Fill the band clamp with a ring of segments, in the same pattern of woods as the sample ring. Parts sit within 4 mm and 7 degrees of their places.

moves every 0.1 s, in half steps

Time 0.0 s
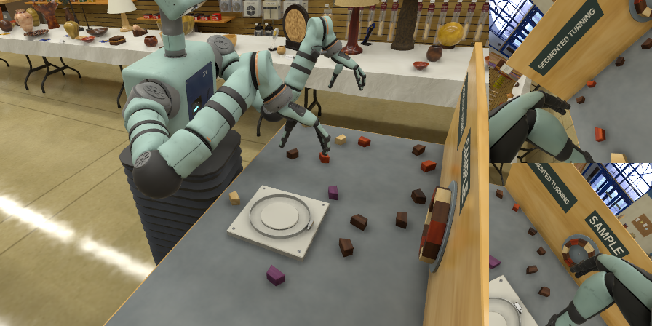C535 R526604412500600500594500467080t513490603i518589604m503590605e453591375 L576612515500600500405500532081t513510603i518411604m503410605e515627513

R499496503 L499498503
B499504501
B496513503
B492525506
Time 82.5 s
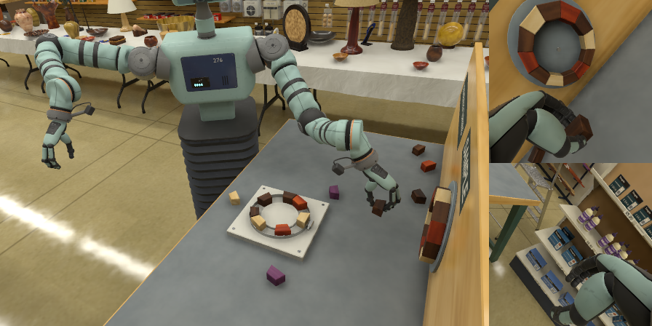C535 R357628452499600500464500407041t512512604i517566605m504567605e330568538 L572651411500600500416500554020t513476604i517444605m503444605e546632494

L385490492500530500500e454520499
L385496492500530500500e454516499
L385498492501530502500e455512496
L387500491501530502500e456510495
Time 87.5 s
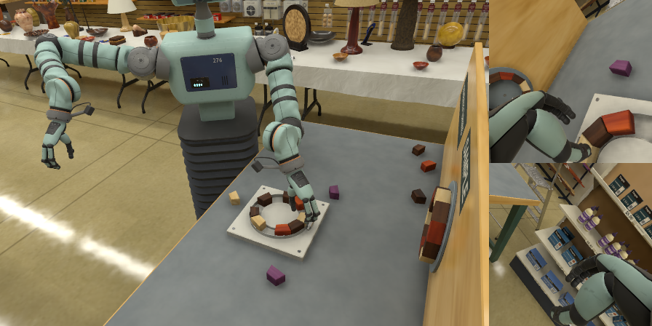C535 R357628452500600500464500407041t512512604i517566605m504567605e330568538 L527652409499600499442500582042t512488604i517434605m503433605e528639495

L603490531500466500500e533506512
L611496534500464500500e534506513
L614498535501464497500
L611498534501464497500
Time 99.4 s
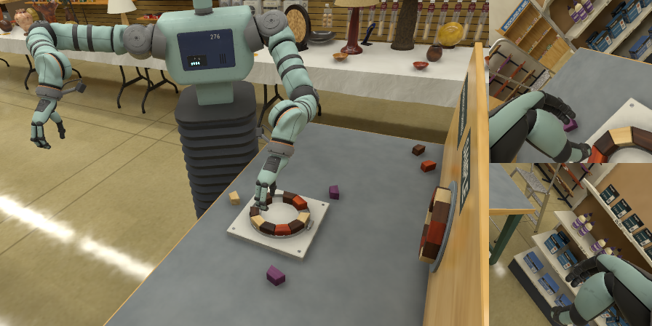C535 R357611452500600500464500407041t512512604i517566605m504567605e328558538 L504638407499600500547501588042t513488604i518434605m503434605e539612494

L549500527497490499500
L577504541497486497500
L598506549497482497500
L608506553497480497500
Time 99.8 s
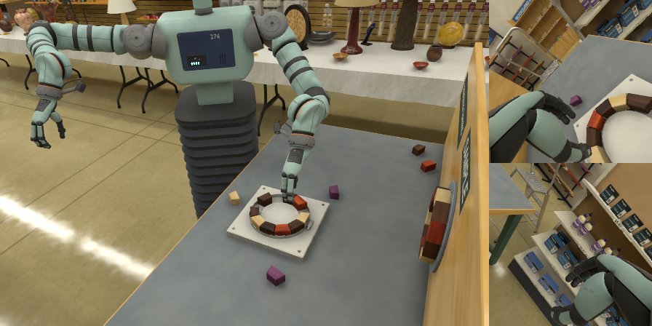C535 R357611452500600500464500407041t512512604i517566605m504567605e328558538 L523639416501600497535503594042t513488604i518434605m503434605e550618504

L614508555496480495500
L615508557496480495500
L615508557496478495500e553516571
L615508557498478495500e546512569
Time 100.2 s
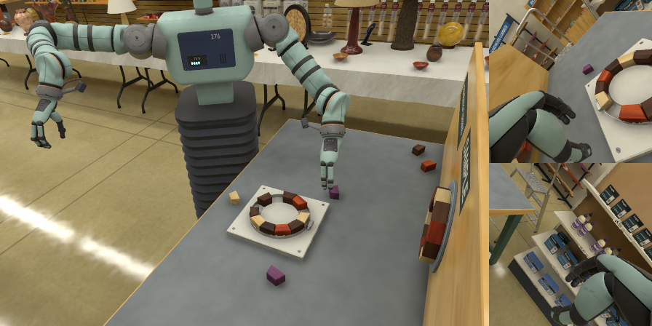C535 R357611452500600500464500407041t512512604i517566605m504567605e328558538 L548642429505600494519505598042t513488604i518434605m503434605e563623520

L615510557498478495500
L615510557498478495500
L614508555498480495500
L612508556498480495500
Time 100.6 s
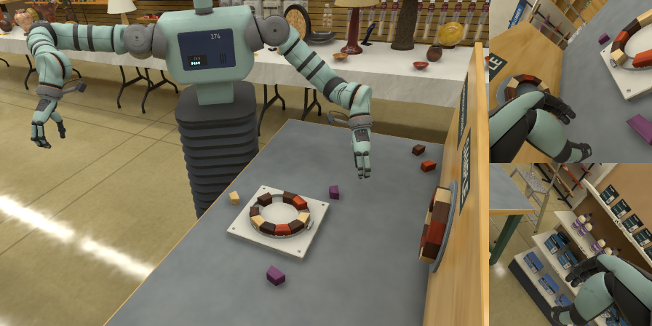C535 R357611452500600500464500407041t512512604i517566605m504567605e328558538 L574644442510599493504507600042t513488604i518434605m503434605e573623536

L612508556498478495500e524498559
L614508555498478495500e518498556
L614510555498478495500
L612508556499478492500
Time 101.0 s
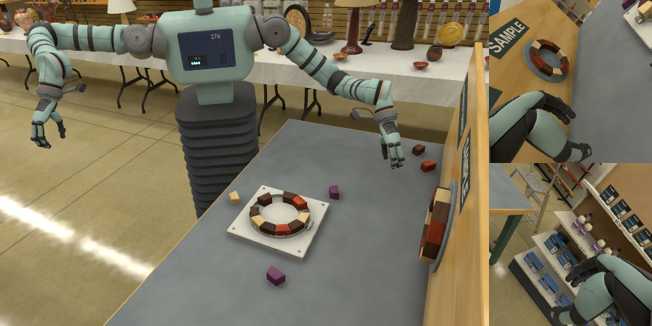C535 R357611452500600500464500407041t512512604i517566605m504567605e328558538 L599647454515599493487509599042t513488604i518434605m503434605e578622549

L612508556499478492500
L613510557499478492500
L609512555499478494500
L598528549499480494500
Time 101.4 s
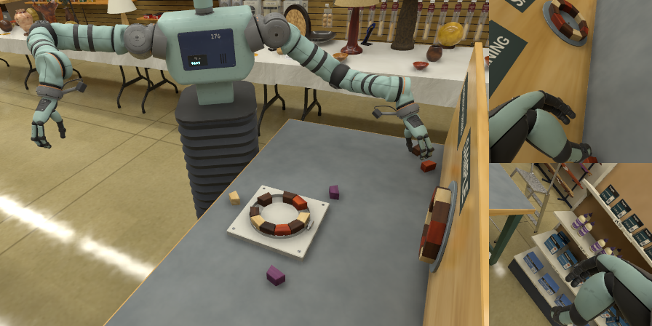C535 R357611452500600500464500407041t512512604i517566605m504567605e328558538 L624650467520598495472511595042t513488604i518434605m503434605e581619557

L584546542499484494500
L561544530498488496500e491510500
L537530519498492496500
L515516509
